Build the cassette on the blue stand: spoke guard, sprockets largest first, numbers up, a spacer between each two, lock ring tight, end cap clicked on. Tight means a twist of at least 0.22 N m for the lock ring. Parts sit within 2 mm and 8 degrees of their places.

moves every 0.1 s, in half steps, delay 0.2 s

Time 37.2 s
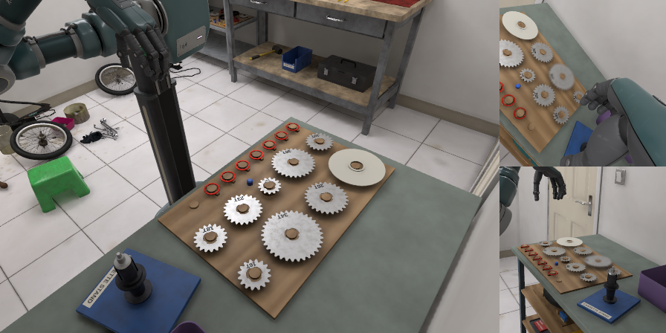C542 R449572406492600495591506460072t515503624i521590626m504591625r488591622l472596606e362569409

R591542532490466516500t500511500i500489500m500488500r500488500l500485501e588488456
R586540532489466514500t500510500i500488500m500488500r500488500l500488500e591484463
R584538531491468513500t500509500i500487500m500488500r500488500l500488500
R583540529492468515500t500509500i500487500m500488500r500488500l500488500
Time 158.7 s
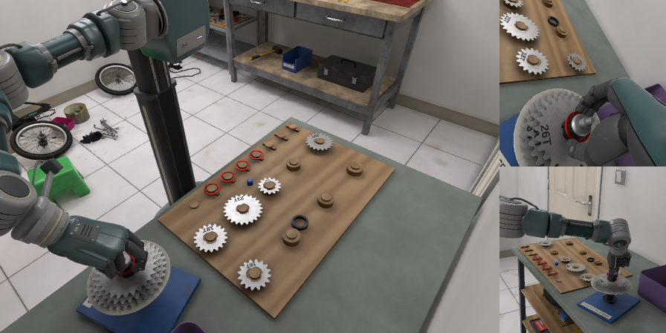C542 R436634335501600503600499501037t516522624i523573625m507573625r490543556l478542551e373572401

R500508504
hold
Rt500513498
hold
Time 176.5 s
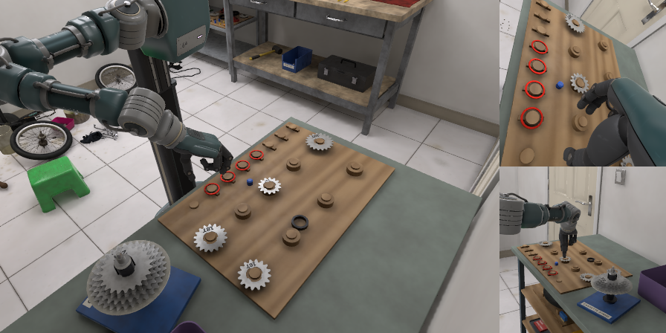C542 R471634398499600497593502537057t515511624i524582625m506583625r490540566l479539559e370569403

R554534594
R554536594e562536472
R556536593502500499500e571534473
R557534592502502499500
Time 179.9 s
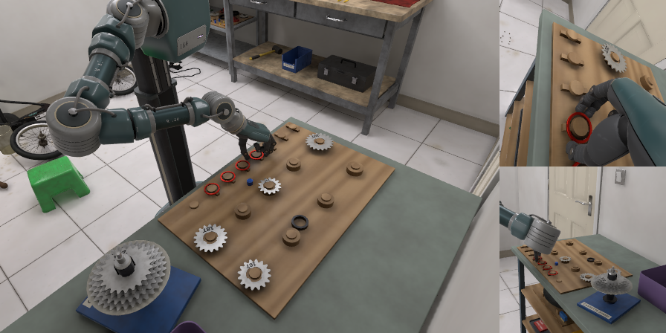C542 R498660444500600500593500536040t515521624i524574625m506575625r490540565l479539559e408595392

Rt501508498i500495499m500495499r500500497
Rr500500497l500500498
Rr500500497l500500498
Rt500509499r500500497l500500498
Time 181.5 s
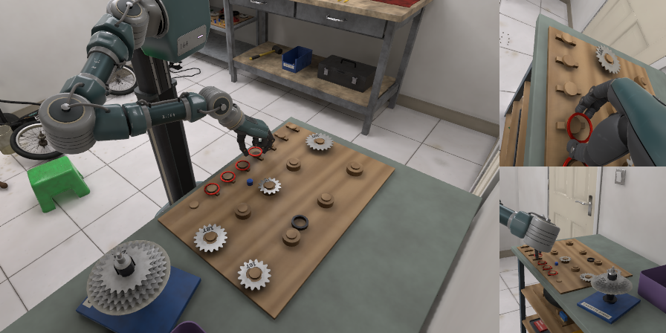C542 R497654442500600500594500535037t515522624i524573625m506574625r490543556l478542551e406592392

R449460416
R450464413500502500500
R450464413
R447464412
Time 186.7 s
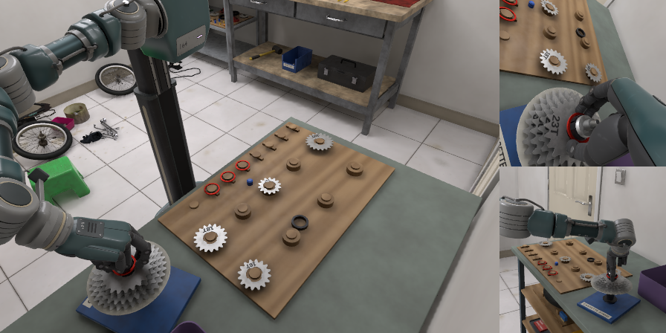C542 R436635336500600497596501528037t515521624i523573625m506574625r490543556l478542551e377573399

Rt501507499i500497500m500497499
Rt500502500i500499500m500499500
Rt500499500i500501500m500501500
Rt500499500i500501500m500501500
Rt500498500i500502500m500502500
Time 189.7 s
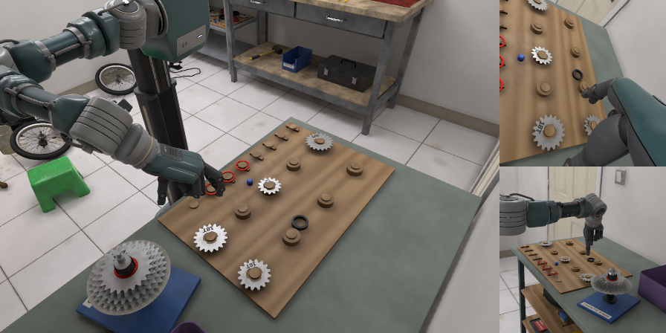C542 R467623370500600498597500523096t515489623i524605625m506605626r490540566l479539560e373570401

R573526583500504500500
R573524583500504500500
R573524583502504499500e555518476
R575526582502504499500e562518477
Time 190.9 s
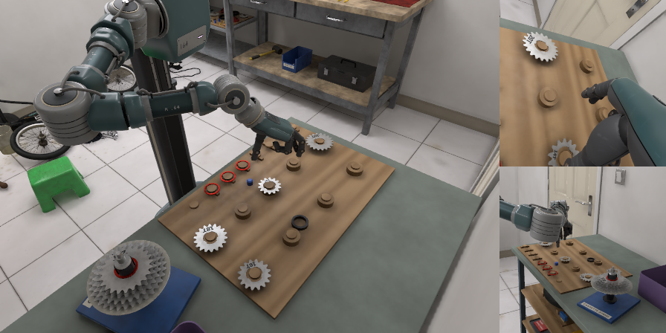C542 R514640420501600500599499515096t515489623i524605625m506605626r490540566l479539560e412586390

R574524580499504498500e596532520
R572524581499504498500e593536528
R570526582e595534537
R569526580500502500500e591530541
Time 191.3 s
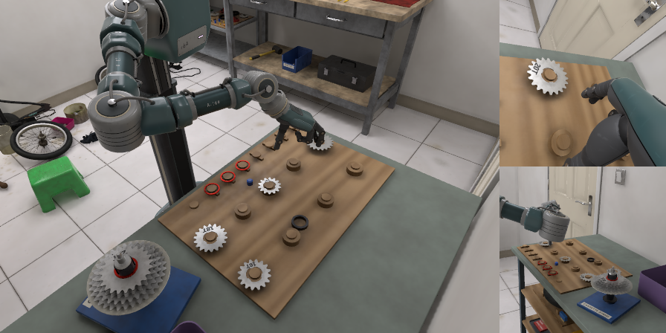C542 R530645437501600500599499512096t515489623i524605625m506605626r490540566l479539560e433593393

R561520566502502499500e574524538
R545514552e553518532
R523506529499502498500
hold
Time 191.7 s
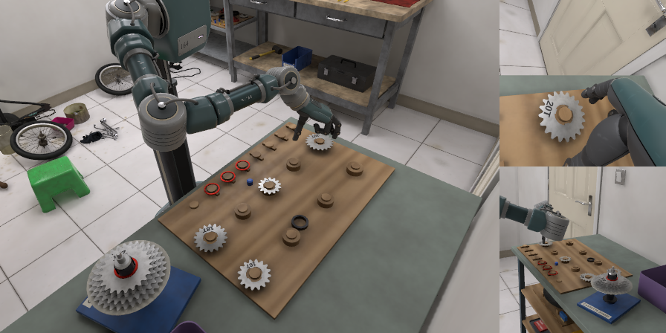C542 R544650452501600500599499511096t515489623i524605625m506605626r490540566l479539560e452599401

R499500503
hold
hold
hold
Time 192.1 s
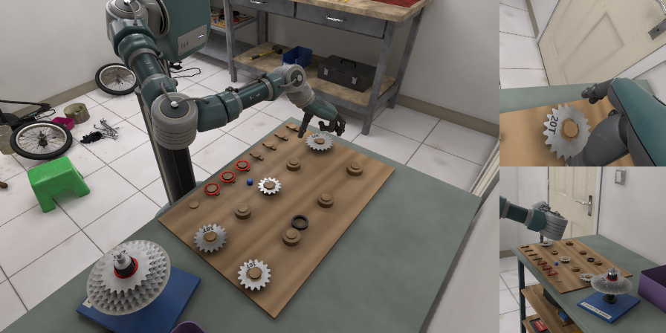C542 R547651456502600500600498510096t515489623i524605625m506605626r490540566l479539560e455600403

R499500503
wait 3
R501516502501500502500
R504534503
R502538504501498502500
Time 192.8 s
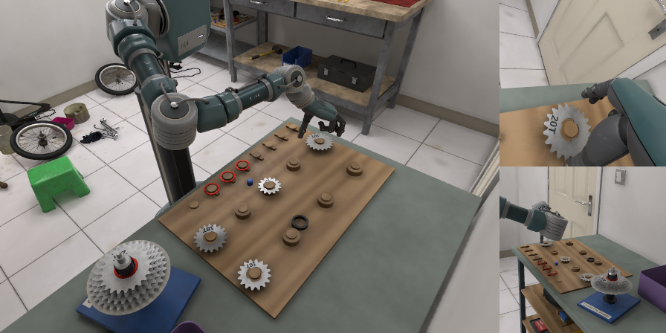C542 R547652456502600500600498510096t515489623i524605625m506605626r490540566l479539560e455600403

R502530504
R499516503
R499506503
hold
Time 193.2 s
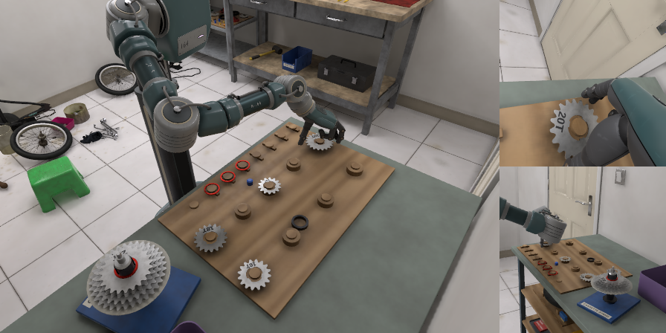C542 R548658456501600501599499511096t515489623i524605625m506605626r490540566l479539560e455604405

R499500503
Rt500506501i500497501m500498500
Rt500508501i500492501m500492500
R497498504t500507501i500488501m500489500
Rt500505500m500490500
Rt500504500i500498499m500495500
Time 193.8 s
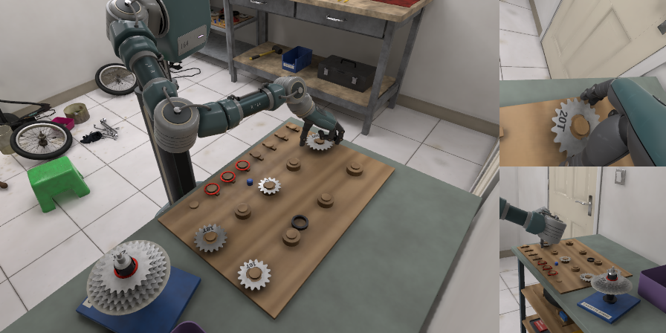C542 R548659456501600501599499511088t515496624i524598626m506599626r490540566l479539560e455604405

Rt500499500i500502500m500500499
Rt500504501i500499500m500498500r500500499l500500499
Rt500506501m500497500r500500497l500500497
Ri500497500
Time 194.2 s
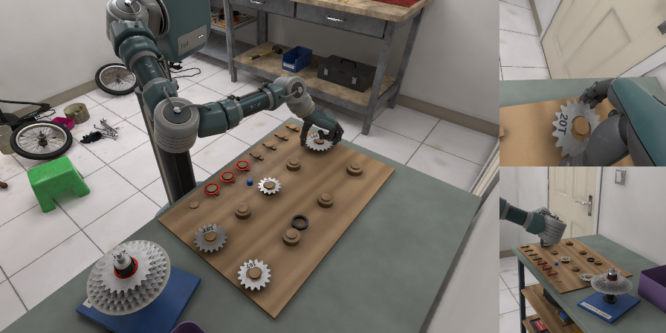C542 R547659456501600501599499511083t515498624i524595625m506595625r490540566l479539560e455604405

Rm500496500r500500497l500500497
Rt500505501i500497501r500500497l500500498
Rr500500497l500501498
Rr500500497l500501498
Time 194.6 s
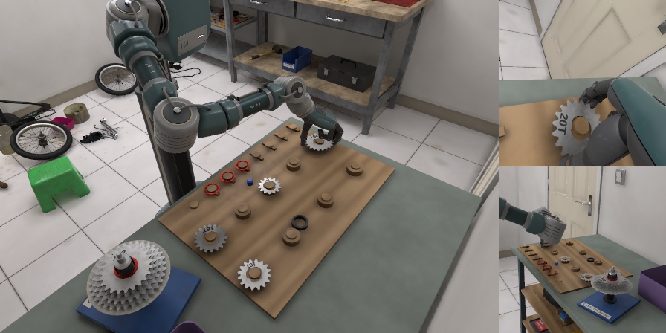C542 R547659456501600501599499511081t515499625i524595625m506594625r490540563l479540557e455604405

hold
hold
R496478500t500506500r500501499l500500499
R487456491
R465446468498498501500
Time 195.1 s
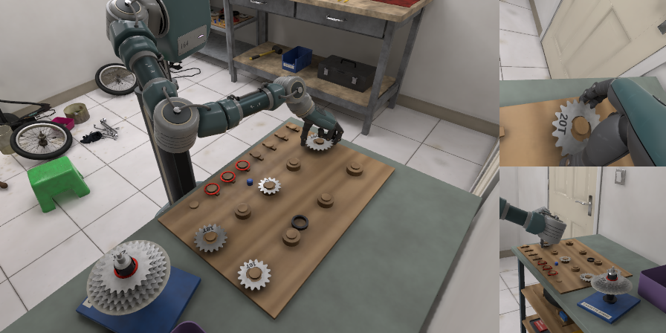C542 R547659456501600501599499511081t515499625i524594626m506594625r490540560l478541554e455604405

R445452444i499497500r500501499e439460456
R432460428500496500500e418460453
R426470424e405466459
R426472424501496502500e402468467
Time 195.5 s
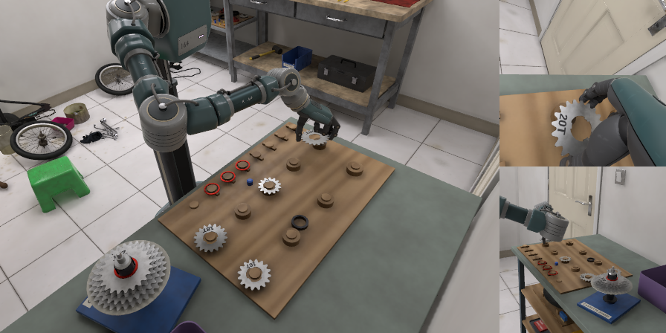C542 R541650449501600500599499511080t515499625i524594626m506594625r490541559l478541553e448598399

R426474424501496502500e403462473
R428472424500494500500
R426472424498494501500
R426472424498494501500
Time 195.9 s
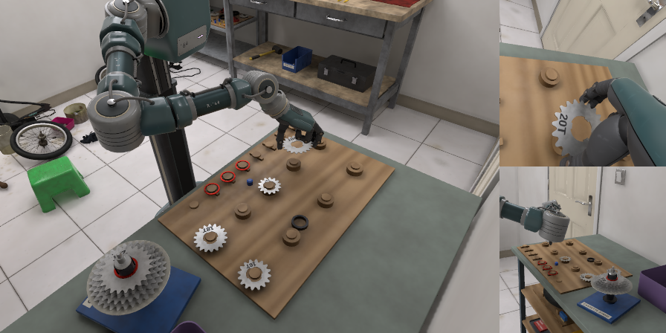C542 R526644433500600501599500514080t515499625i523594626m506594625r490542558l478541553e428591391

R426474424501494502500
R426474424501496502500
R426472424500496500500
R426474424498494501500
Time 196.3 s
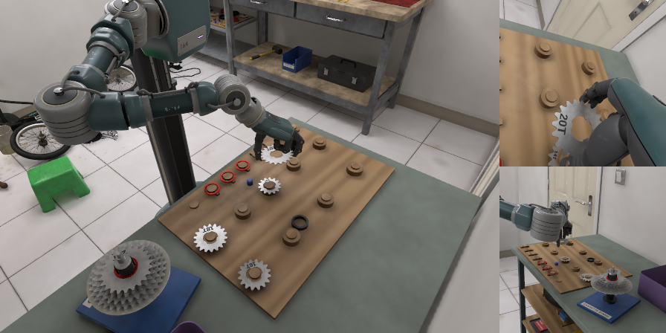C542 R510638416500600500598500518080t515499625i523594626m506594625r490542558l478541553e407584390

R426472424499494503500
R426472424501494502500
R428472424500494500500
R426474424500494500500
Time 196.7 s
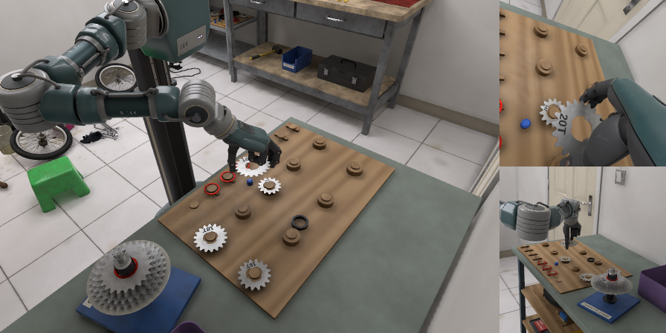C542 R495633399499600500598501522080t515499625i523594626m506594625r490542558l478541553e390578393

R426472424498494501500
R426472424498494501500
R428472424500494500500
R428474424
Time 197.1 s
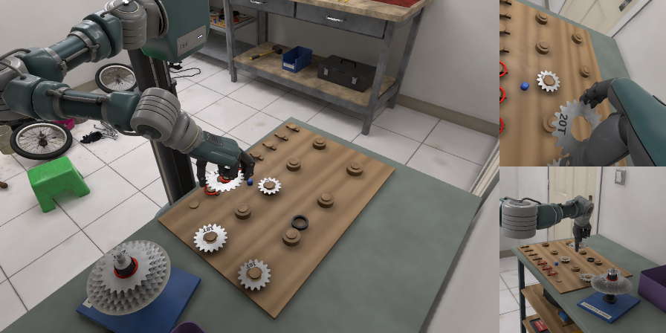C542 R479627382500600500597500526080t515499625i523594626m506594625r490542558l478541553e379573398

R426474424498496501500
R426478424499494503500
R425480423499494503500
R427486422500496500500
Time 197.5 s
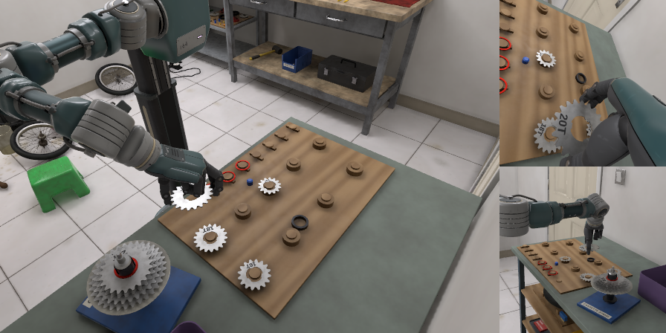C542 R464622366500600500596500529080t515499625i523594626m506594625r490542558l478541553e374571401

R425492423500496500500
R426500424498496501500
R433506430498496501500
R451518448
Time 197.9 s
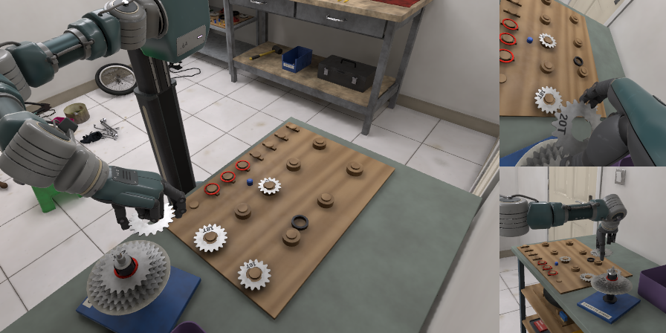C542 R450619351499600501595501532080t515499625i523594626m506594625r490542558l478541553e375571400

R468528471
R486520489
hold
hold
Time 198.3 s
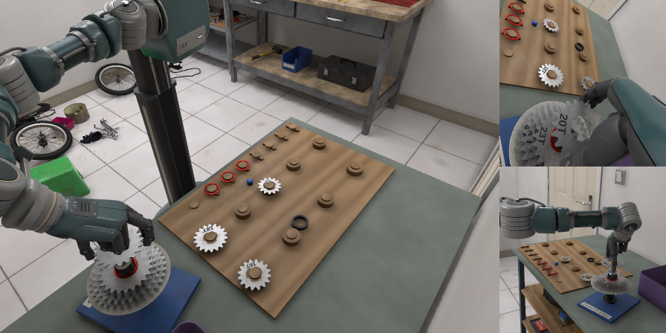C542 R437623337499600501594501534080t515499624i523594626m506594625r490542558l478541553e379573398

R500498504
Rt499506501i501497500
R499502503504500503500
R501504502506500504500
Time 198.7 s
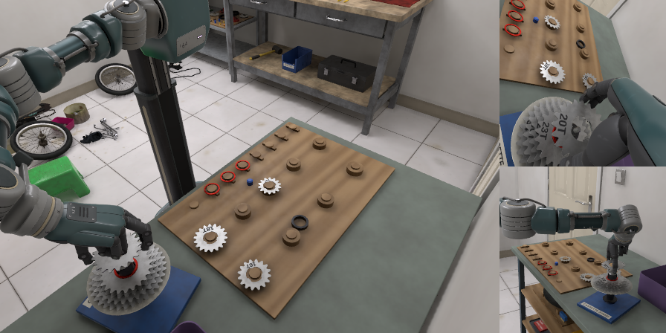C542 R437624336499600500594501534080t515499625i523594626m506594625r490542558l478541553e380573397

R504504503506498504500
R502502504506498504500
R500504504
R499508503t501506501
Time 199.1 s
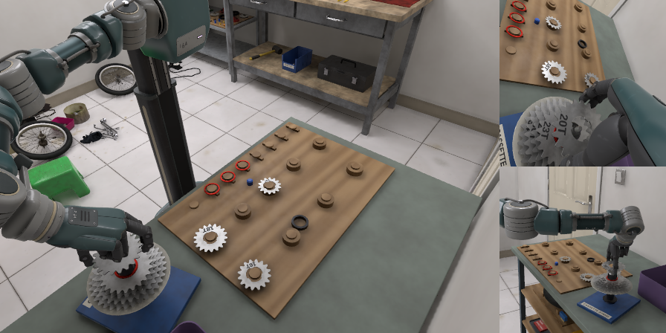C542 R437625336497600504594502534080t514499625i524594625m506594625r490542558l478541553e382575396

R497510504
R500508504
R500508504
R500508504
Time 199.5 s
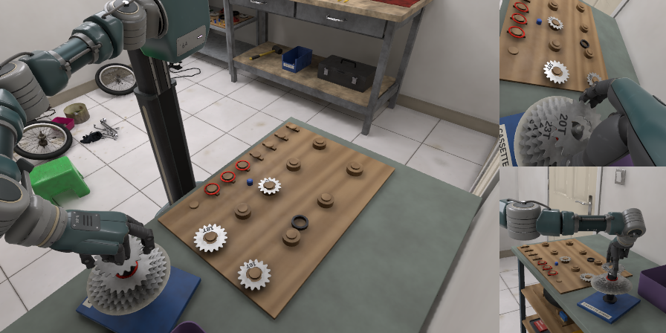C542 R437627336496600505594502535080t514499625i524594625m506594625r490542558l478541553e384575396

R499510503
R499508503
R500508504
R500508504
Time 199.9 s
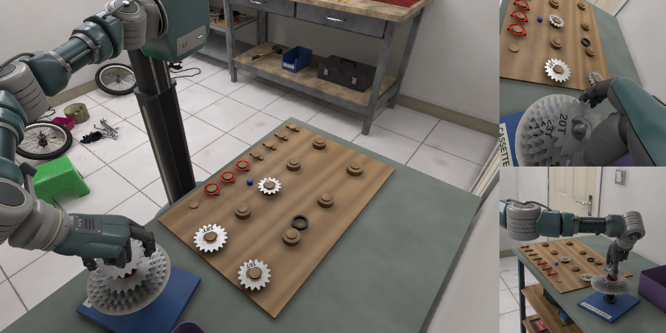C542 R437629336495600505594502535080t514499625i524594625m506594625r490542558l478541553e384576396

R500510504t502505501i499497501
R500510504
R500508504
R499508503
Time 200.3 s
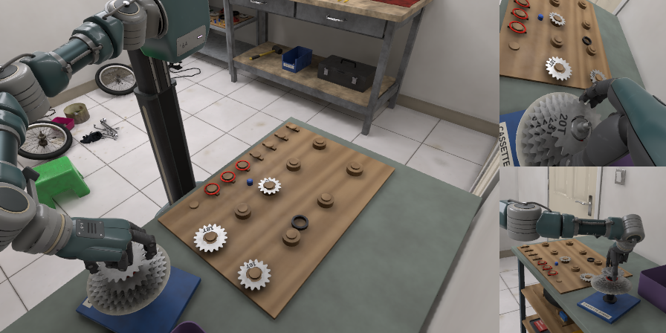C542 R437631336496600505594502535080t515499625i524594625m506593625r490542558l478541553e384576396

R499508503t499506500
R500508504
R500504504
hold
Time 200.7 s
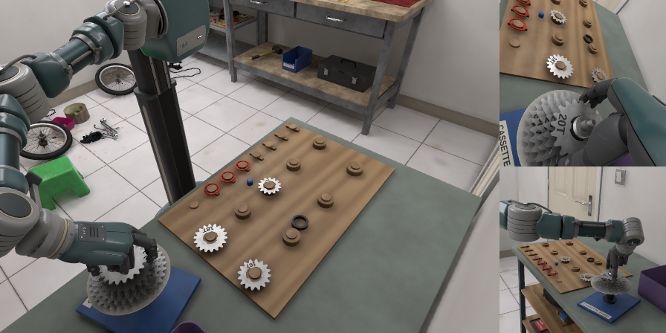C542 R437634336495600505594502535080t516499625i524594626m506593625r490542558l478541553e384577395

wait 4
R500496504
hold
hold
hold
Rt500503500i500498500m500499500
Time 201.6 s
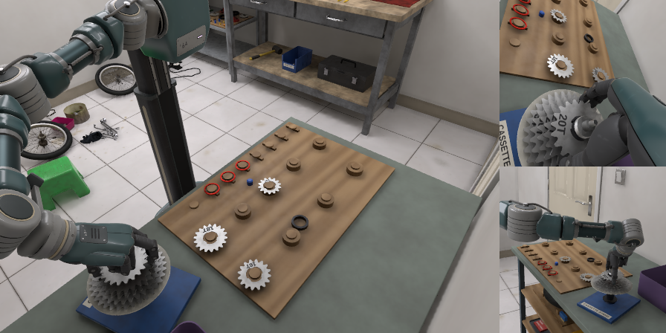C542 R437634336496600505594502535080t515499625i524594626m506593625r490542558l478541553e384577395

Rt500499500i500499500m500499500
Ri500501500m500501500
Rt500499500i500502500m500502500
Rt500499500i500503500m500503500
Rt500497500i500503500m500503500
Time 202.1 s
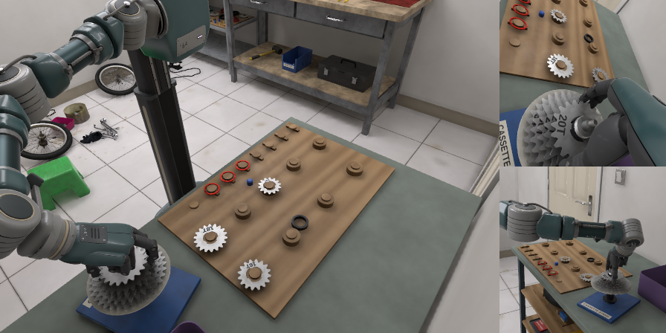C542 R437634336496600505594502535082t515497624i524595626m506594625r490542558l478541553e384577395

Rt500496500i500503500m500506500r500500502l500500502
Ri500503500r500499504l500500503
Rl500500503
Rr499500503l500500503
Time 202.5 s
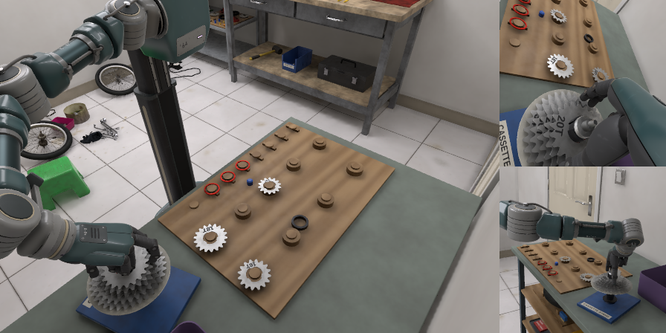C542 R437634336496600505594502535089t515494624i524599626m506598625r490542559l478541553e384577395

Rr500500503
Rr500500502
Rr500500502l501500501
Rr500500502
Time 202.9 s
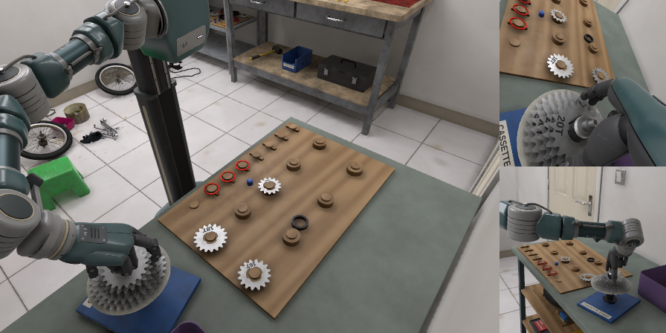C542 R437634336496600505594502535093t515493624i524601626m506601625r490541564l478540557e384577395

Rl500499501
R500484504t500506500i500495500m500494500r500499501l500499501
R499460507t500511500i500489500m500489500
R505436520t500511500i500489500m500488500
R515424540t500511500i500490500m500488500
R529436561t500503500i500499500m500498500
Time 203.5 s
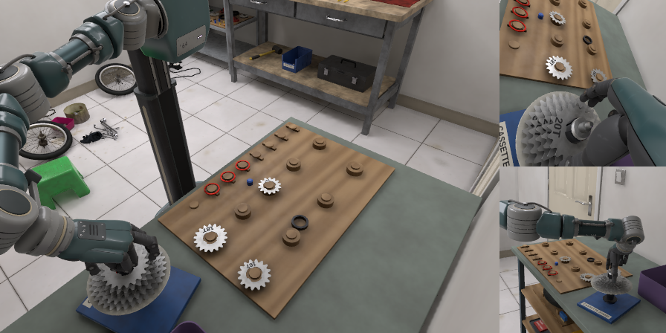C542 R437631336496600505594502535081t515499625i524595626m506595625r490540566l478539559e384576396

R542466582t501516499i499493500m500493499r500501498l501500499
R548494597t500503500i500497500m500497500r500501500l501500501
R550508600499500498500
R549518598i500499499r500500501
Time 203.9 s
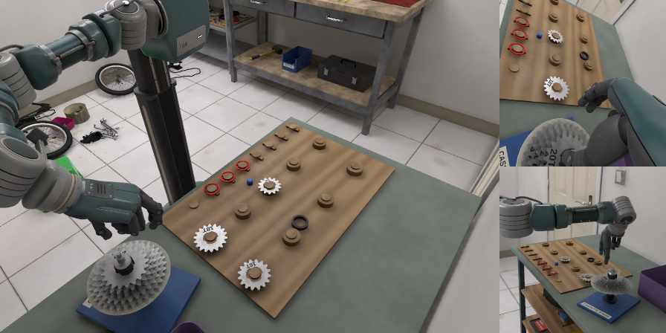C542 R443619347495600505594503535062t515510625i524587626m506586625r490540566l479539559e376572399

R548526597i500499500
R549534594499500498500
R549538592
R546540591499500498500
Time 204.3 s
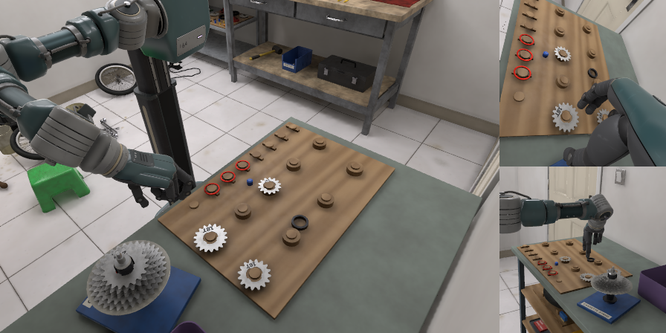C542 R453622367496600504594502535057t515511625i524583625m506583625r490541566l479539560e369568404

R546540591499500498500
R548540590498500496500
R548542590
R546542591499500498500
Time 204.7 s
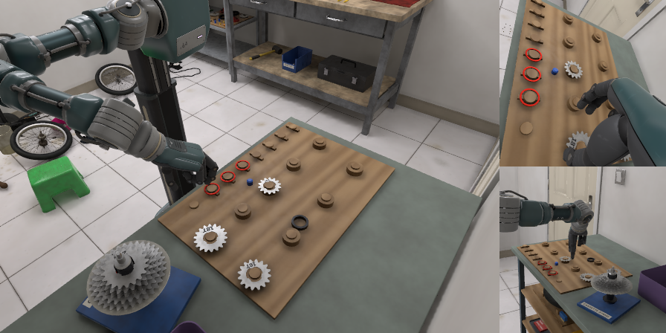C542 R463631386497600503594502535057t515511625i524583626m506583625r490541566l479539560e369567404

R546540591497500499500
R548540590
R548540590
R548540590499500498500
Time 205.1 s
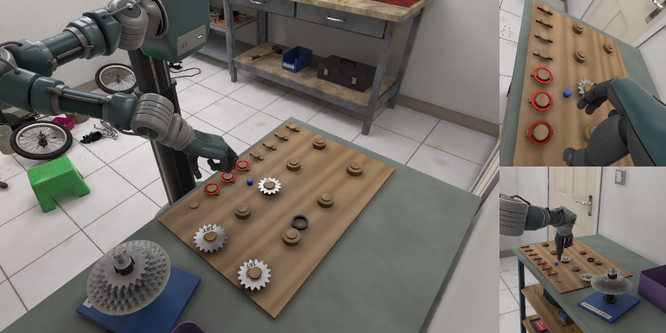C542 R472639402498600502594501535057t515511625i524583626m506583625r490541566l479539560e374571401

R547540588e553538477
R541536580497500499500
R534528566
R522520545499500498500
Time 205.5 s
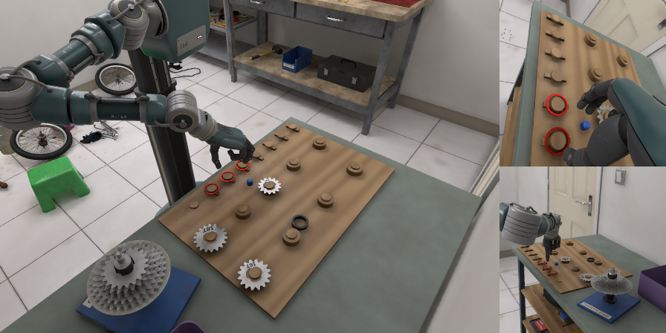C542 R482647421499600501594500535057t515511625i524583626m506583625r490541566l479539560e384580396

hold
R501500506
hold
hold
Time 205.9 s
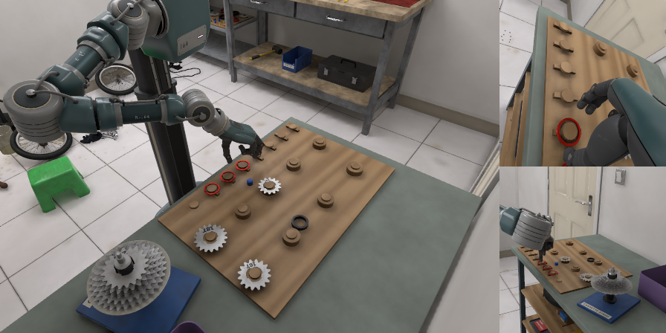C542 R488652433500600500593500536057t515511625i524583626m506583625r490541566l479539560e392586394

hold
hold
R500502500
hold
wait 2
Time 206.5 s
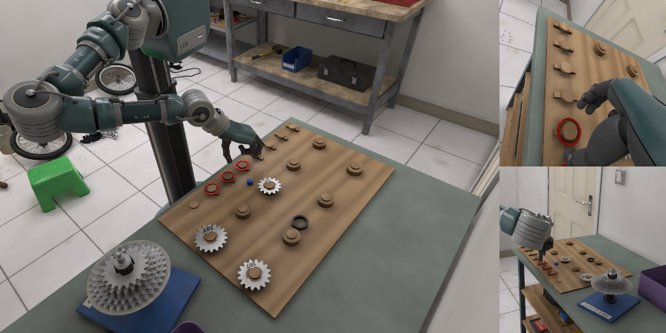C542 R488652433500600501593500536057t515511625i524583626m506583625r490541566l479539560e392586394

R500516504
R498532505
R497536504498500501500
R498528501
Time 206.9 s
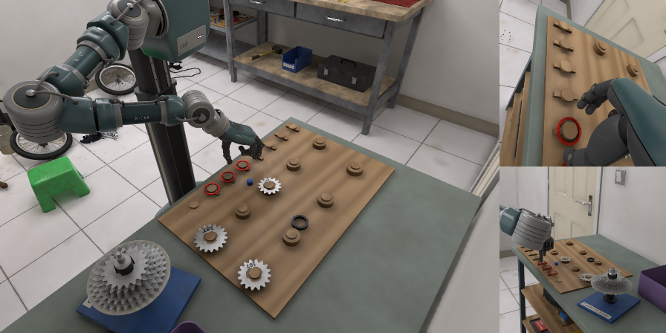C542 R488654432500600501593500536057t515511625i524583626m506583625r490541566l479539560e392586394

R501516502
hold
hold
hold
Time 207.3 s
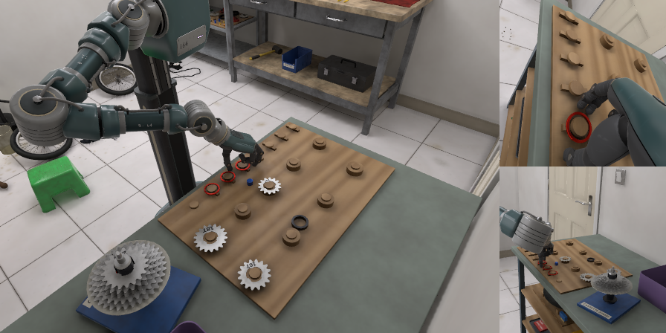C542 R488660433500600500593500536057t515511625i524583626m506583625r490541566l479539560e393589394

Rt500505500i500495500m500494500
Rt500511500i500489500m500489500
Rt500511500i500489500m500489500
Rt500503499i500498499m500498499
R499500503t500507499i500497499m500497499r500500498l500500498
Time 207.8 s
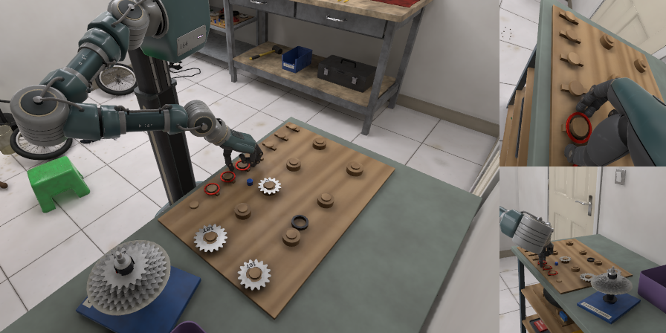C542 R488660433500600500593500536047t515515625i524578626m506577625r490541566l479539560e393589394

Rt501513497i499495498m500495498r500500497
Rt501514498i499493499m500493499l500500497
Ri499493499m500492498r500500497
Rt500508499i500495500m500495499r500500497l501500498
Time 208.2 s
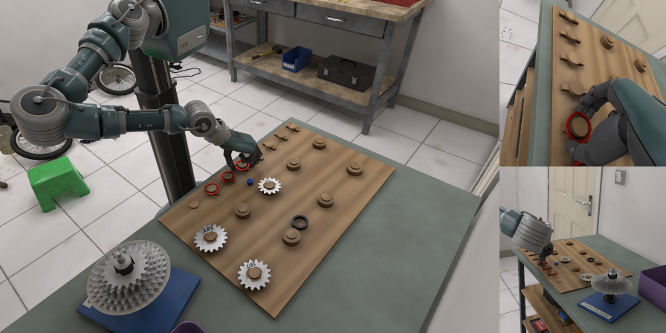C542 R488660433500600500593500536037t515521624i524573625m506573625r490541564l479539558e393589394

Rr500500497l501501498
Rr500500497l501501498
R498488501i499495499l500500498
R496466497500502500500r500500497l500500498
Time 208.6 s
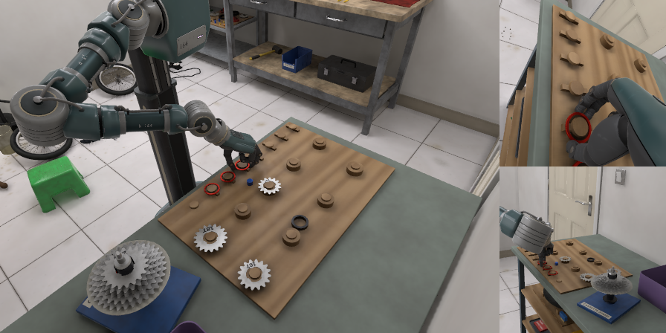C542 R488660433500600500593500536037t515521624i524573626m506573625r490540561l479540556e393589394

R486450480
R471444454500504500500t501509498r500501498l500501498
R460446430500508500500
R455452420500508500500
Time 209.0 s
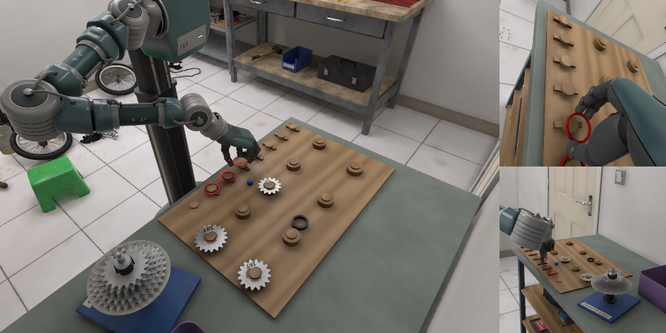C542 R486653429500600500594500535037t515520624i524573625m506572625r491540558l479540553e390585394

R453458416500508500500r499501499l500501499
R454458413497510499500
R452458414498510501500
R453458416500510500500r500501499
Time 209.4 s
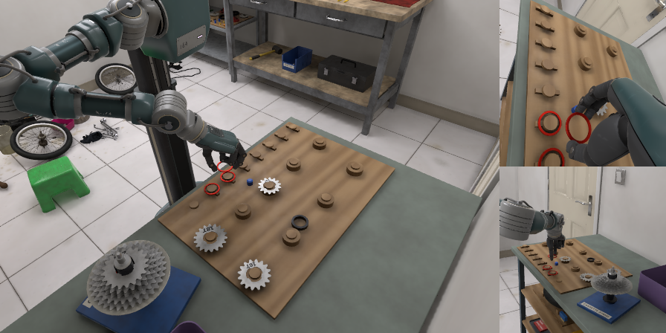C542 R478644414500600500596500530037t515520624i524573625m506572625r490541557l479541552e377574399

R453460416500510500500
R452460414498510501500
R452460414498510501500
R452458414500510500500e477492518
